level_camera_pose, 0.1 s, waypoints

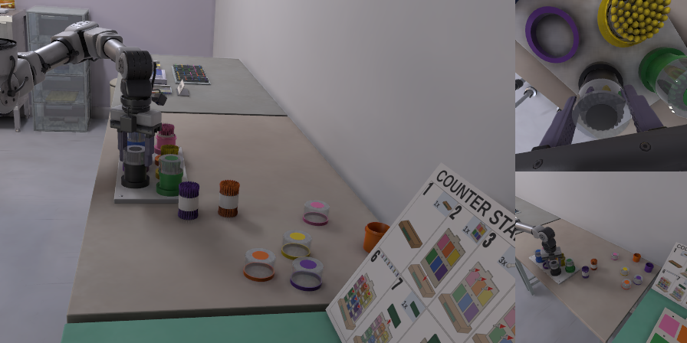R -254 467 1241, 0 100 0, 95 0 -31, 57. Base. Camera 544, 3 36 93, 100 -8 0
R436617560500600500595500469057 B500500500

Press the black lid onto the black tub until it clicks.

R436617560500600500595500469049
